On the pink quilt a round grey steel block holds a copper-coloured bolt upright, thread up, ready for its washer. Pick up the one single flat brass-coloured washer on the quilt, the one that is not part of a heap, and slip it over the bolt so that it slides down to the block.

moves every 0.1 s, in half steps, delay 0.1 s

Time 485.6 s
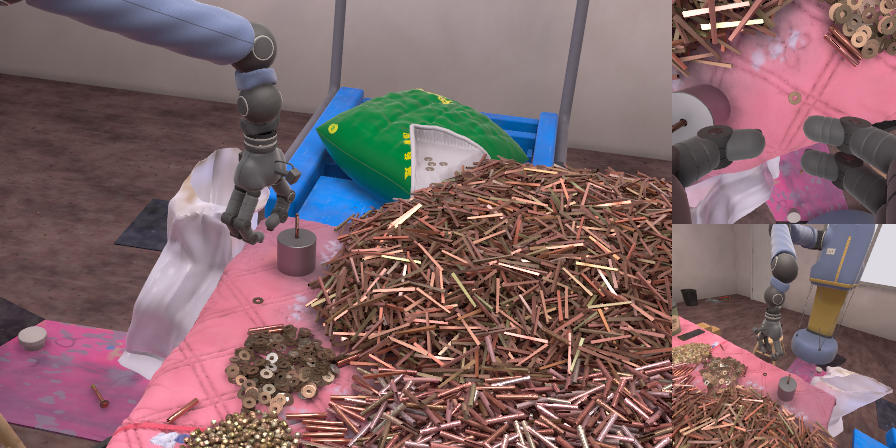C529 R468722634500600500439500421029t500473659i515524660m485525660e373588605

R494570489
R497560497
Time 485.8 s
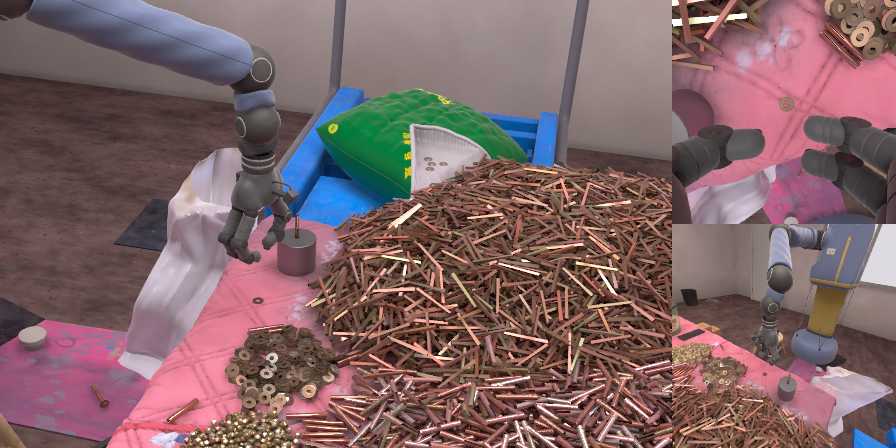C529 R467730631500600500439500421029t500473659i515525660m485525660e372594606

R498546501
R497536499
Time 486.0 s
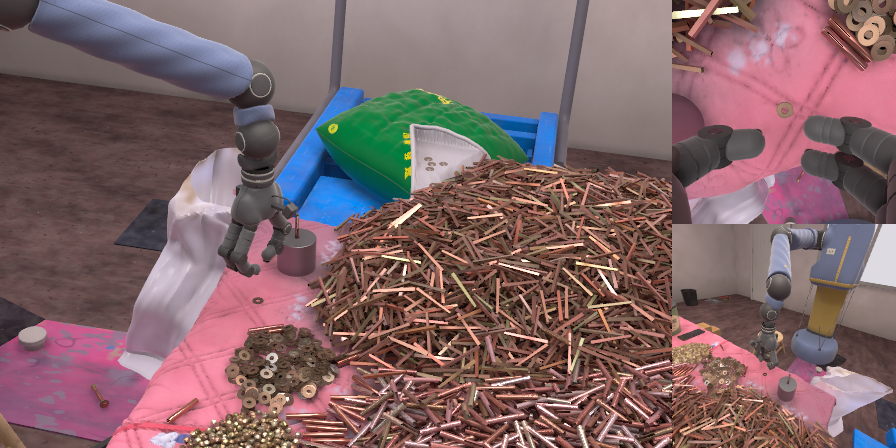C529 R466736631499600500439500421029t500473659i515525660m485525660e372599608

R498520501
hold
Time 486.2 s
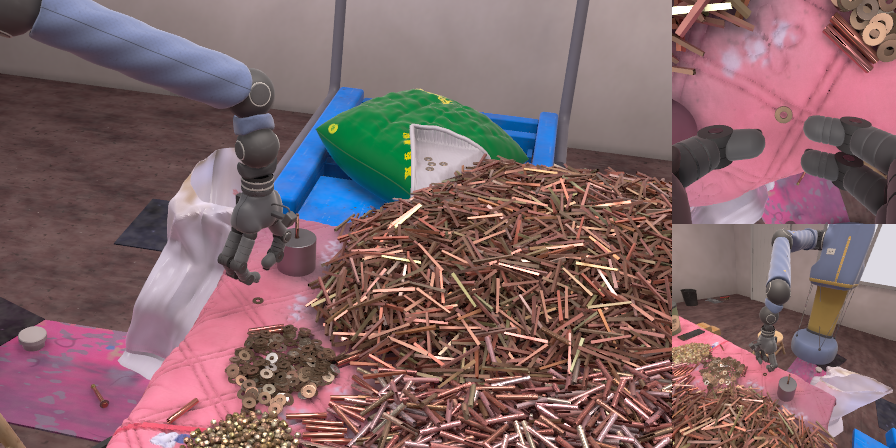C529 R466740631500600500439500421029t500473659i515525660m485525660e372602610

hold
hold
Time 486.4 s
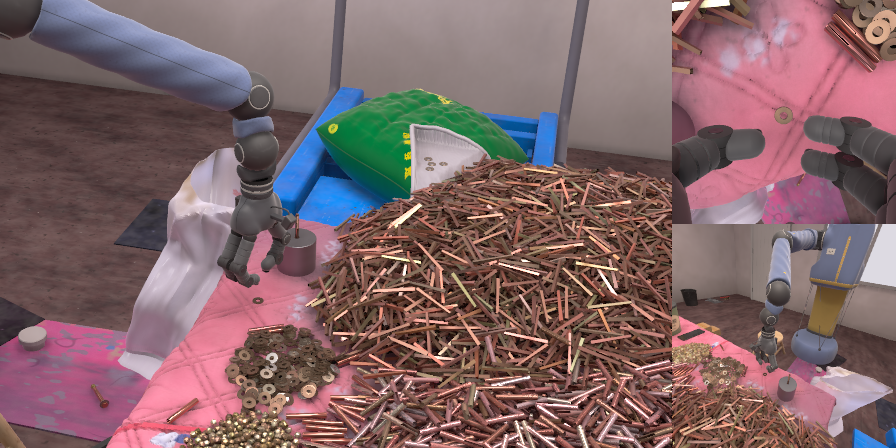C529 R466740631500600500439500421029t500473659i515525660m485525660e371603610

R498512501
R497526499
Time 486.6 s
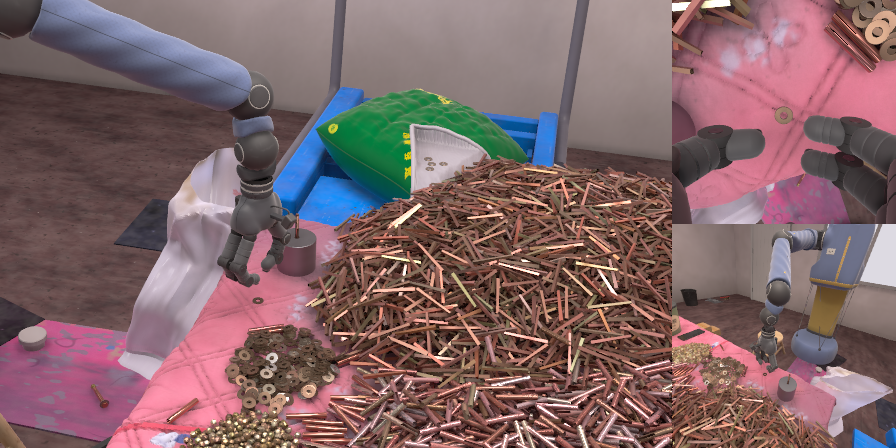C529 R466740631500600500439500421029t500473659i515525660m485525660e371602610

R497542499
R500546500
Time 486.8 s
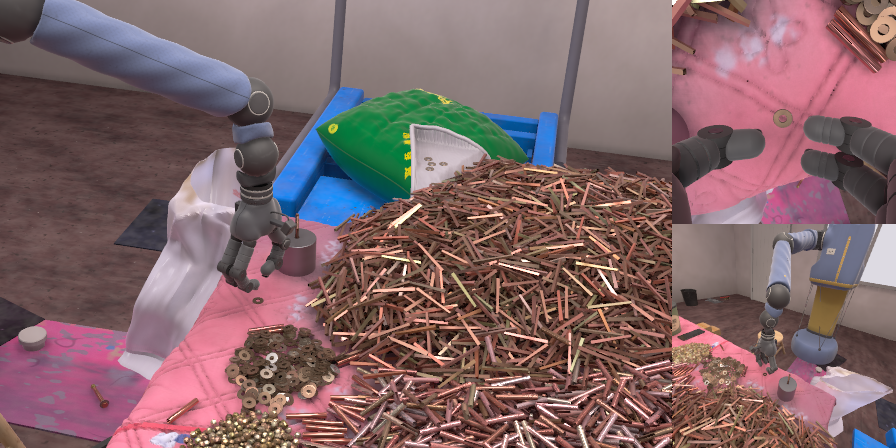C529 R466744631500600500439500421029t500473659i515525660m485525660e371605612

R498546501
R498536501
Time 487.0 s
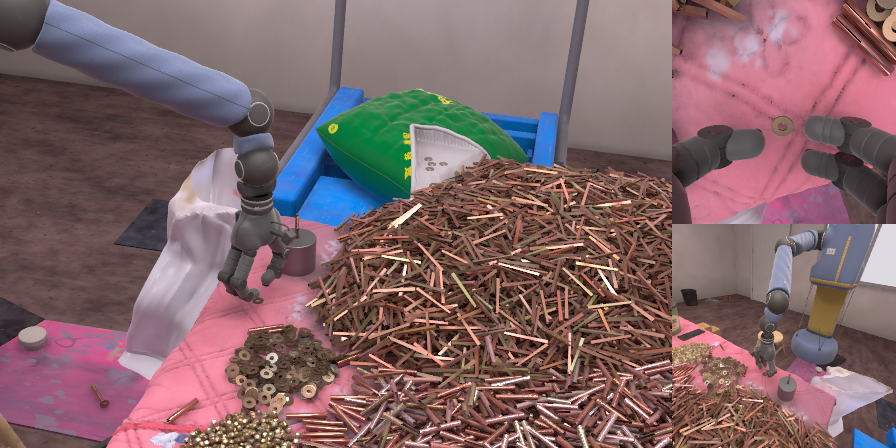C529 R466750631500600500439500421029t500473659i515525660m485525660e371609615

R498526501
R499516503
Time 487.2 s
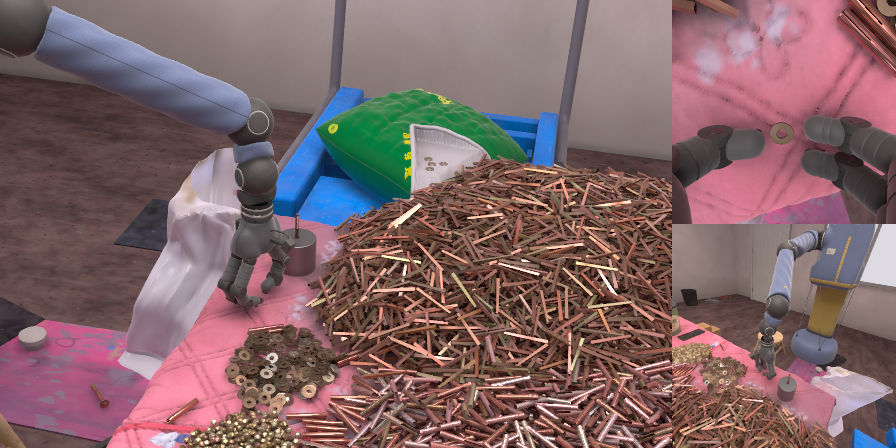C529 R466753631500600500439500421029t500473659i515525660m485525660e370613618

R499512503
R498508501
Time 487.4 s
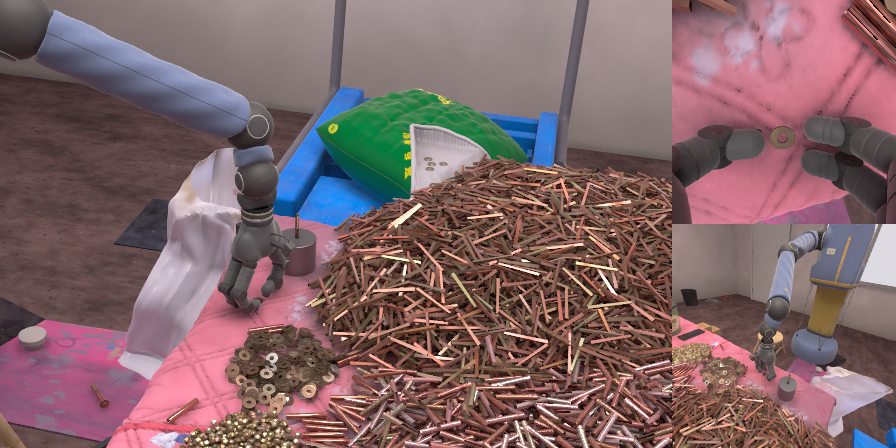C529 R466755631500600500439500421029t500473659i515525660m485525660e370615620

R498506501
hold
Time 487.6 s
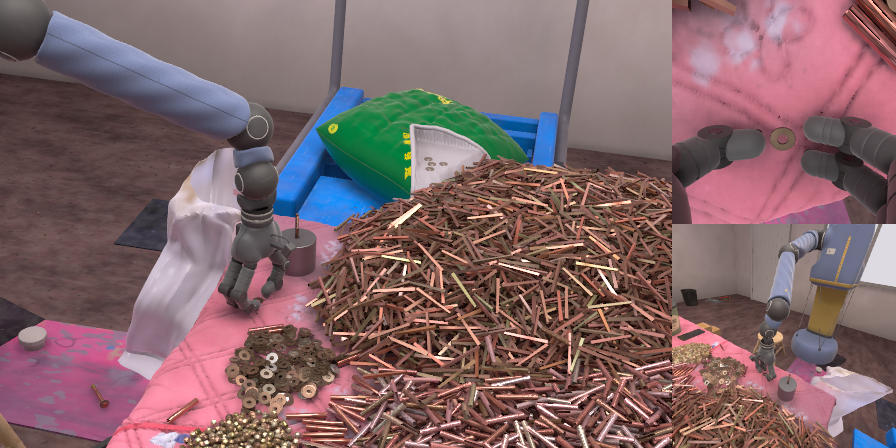C529 R466755631500600500439500421029t500474658i515524660m485525660e370616621

Ri500501501m500500501
hold
Rt500505501i500497501m500497501
Ri500496501m500496501
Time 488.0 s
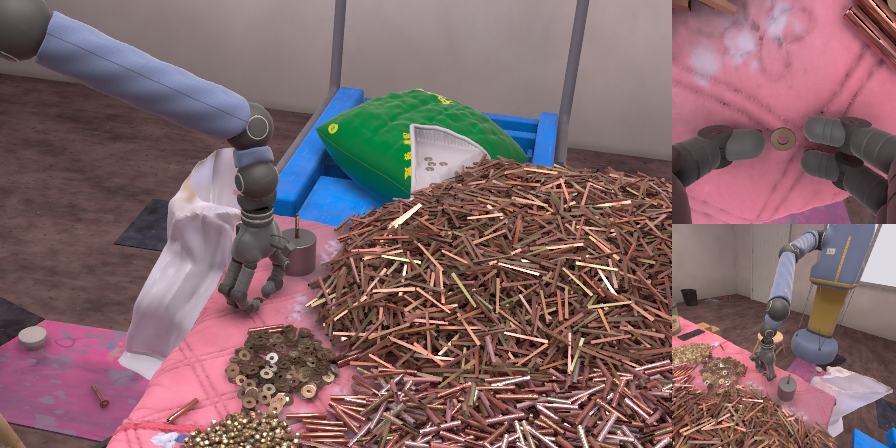C529 R466755631500600500439500421029t500474658i515524660m485525659e370616621

Rm500496501
Rt500503500i500495500m500496500
